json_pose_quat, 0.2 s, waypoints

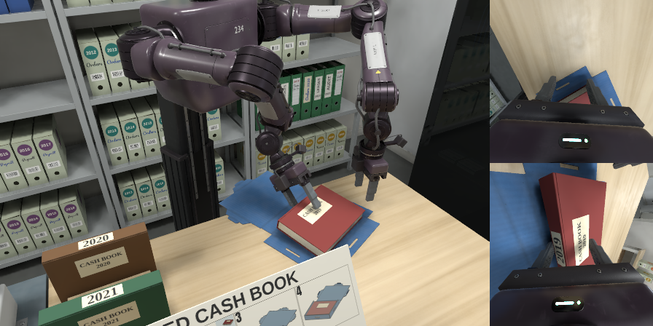R 409 1 45, 65 0 -76, 76 0 65, 68. L 501 155 62, -1 0 -100, 80 -60 -1, 59. Base. Camera 821 -669 693, -58 61 -54, 74 68 -3
{"right": {"position": [0.409, 0.001, 0.045], "rotation": [0.244, 0.665, 0.662, 0.242], "gripper": 0.068}, "left": {"position": [0.501, 0.155, 0.062], "rotation": [0.004, -0.894, -0.449, 0.002], "gripper": 0.059}, "base": [0.000, 0.000, 0.000]}

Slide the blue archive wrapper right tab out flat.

{"right": {"position": [0.403, 0.001, 0.041]}, "left": {"position": [0.514, 0.133, 0.062], "rotation": [0.004, -0.929, -0.369, 0.003]}}
